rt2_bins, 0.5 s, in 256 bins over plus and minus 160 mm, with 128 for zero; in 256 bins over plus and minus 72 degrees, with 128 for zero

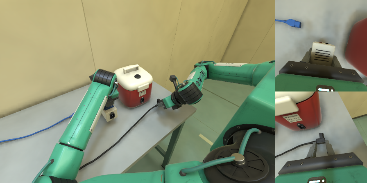R 440 -25 55, 61 -7 -79, -11 -99 0, 31. L 597 228 61, 26 -2 -96, -8 -100 0, 56. Camera 141 416 555, 58 -51 -63, -64 -77 2

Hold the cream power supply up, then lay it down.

0 129 218 135 127 128 126 255 149 138 162 128 128 144 149
